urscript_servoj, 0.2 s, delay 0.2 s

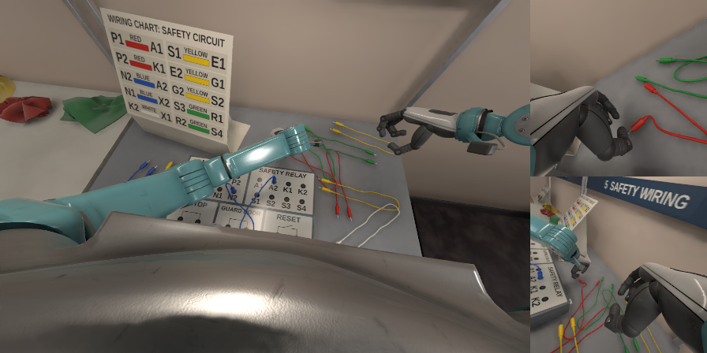R joints 70 79 -78 115 101 -36 0, 429 -258 1049, -7 36 -93, 85 50 13, 10, tips 18 29 106, 18 65 108, 7 43 75. L joints 42 -2 -61 72 -5 -91 86, 499 11 857, 0 0 -100, -87 -49 0, 9, tips 18 -30 106, 18 -65 108, 6 -43 74. Torso joints 389. Base. Camera 104 9 1425, 44 6 -90, 14 -99 0
servoj([1.2183, 1.3812, -1.3660, 2.0115, 1.7630, -0.6249, -0.0035]) # right
rq_move(228) # right
set_thumb([0.018, 0.029, 0.106]) # right
set_index([0.018, 0.065, 0.108]) # right
set_middle([0.007, 0.043, 0.075]) # right
servoj([0.7279, -0.0435, -1.0701, 1.2533, -0.0952, -1.5913, 1.4973]) # left
rq_move(230) # left
set_thumb([0.018, -0.030, 0.106]) # left
set_index([0.018, -0.065, 0.108]) # left
set_middle([0.006, -0.043, 0.074]) # left
set_torso([0.389])
set_base([0.000, 0.000, 0.0000])

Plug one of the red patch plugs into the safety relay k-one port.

servoj([1.2191, 1.3817, -1.3655, 2.0127, 1.7624, -0.6258, -0.0019]) # right
set_thumb([0.017, 0.029, 0.106]) # right
set_index([0.018, 0.065, 0.107]) # right
servoj([0.7872, -0.0789, -1.1981, 1.0682, -0.0086, -1.4678, 1.6210]) # left
set_thumb([0.018, -0.029, 0.106]) # left
set_middle([0.006, -0.043, 0.075]) # left
set_base([0.000, 0.000, -0.0002])
